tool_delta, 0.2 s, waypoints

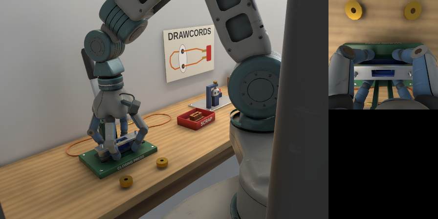R -138 310 571, 0 100 0, -100 0 8, 59, tips 0 -38 157, 39 0 157, 0 40 157, -40 0 157. Camera 1197, -2 35 94, 100 7 0

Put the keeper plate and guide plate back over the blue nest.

R500500497500500500508t500495500i505500500m500505500r495500500
